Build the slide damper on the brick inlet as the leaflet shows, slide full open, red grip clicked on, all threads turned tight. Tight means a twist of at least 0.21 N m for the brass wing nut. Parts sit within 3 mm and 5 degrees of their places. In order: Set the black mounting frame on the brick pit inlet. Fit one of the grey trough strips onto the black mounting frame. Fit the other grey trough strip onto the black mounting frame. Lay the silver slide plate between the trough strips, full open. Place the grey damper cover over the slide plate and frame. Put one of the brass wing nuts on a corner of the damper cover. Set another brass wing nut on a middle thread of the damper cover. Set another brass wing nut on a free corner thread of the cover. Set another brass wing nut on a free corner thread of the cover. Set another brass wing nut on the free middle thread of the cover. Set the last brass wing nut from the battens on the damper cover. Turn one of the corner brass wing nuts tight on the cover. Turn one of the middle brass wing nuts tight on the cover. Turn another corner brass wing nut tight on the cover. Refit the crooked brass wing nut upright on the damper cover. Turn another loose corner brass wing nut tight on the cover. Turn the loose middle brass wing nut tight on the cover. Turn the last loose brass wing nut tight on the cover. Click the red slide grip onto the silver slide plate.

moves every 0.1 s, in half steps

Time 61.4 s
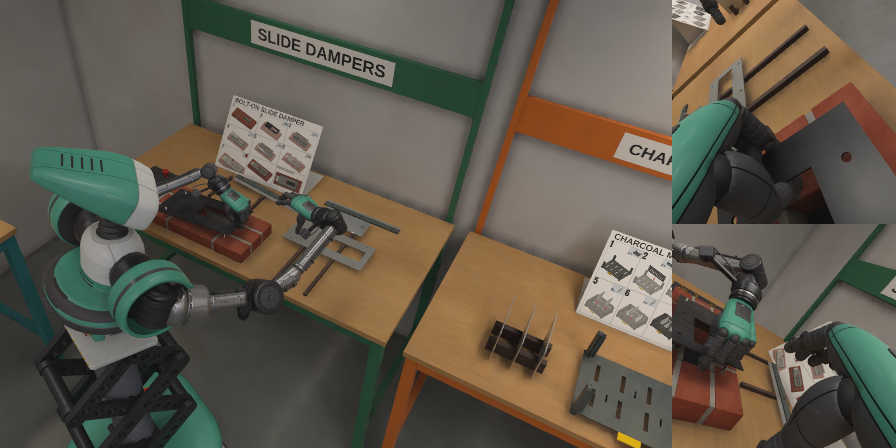C541 R483803602460582541443443558096t515488623i521606624m504606625r487607622l472604602e469795507 L438834623512599494413514547000t517465622i517447625m506454562r490457556l478458551e337815617

hold
hold
L498498499499500502500
L498502499501500504500
L500506500
L499504502502500505500
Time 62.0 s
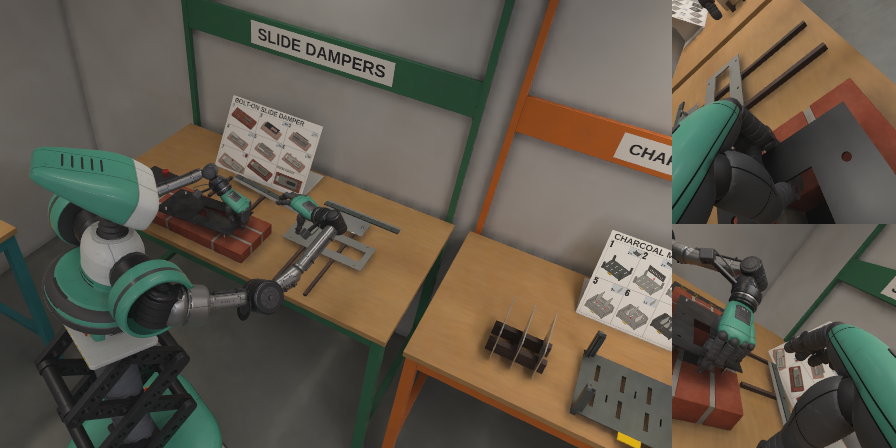C541 R483803602460582541443443558096t515488623i521606624m504606625r487607622l472604602e469795507 L439836623511599494413512547000t517465622i517447625m506454562r490457556l478458551e337815617

hold
L498498499
R498498499 L498496499
hold
L498498499498500499500t501489497i501508498
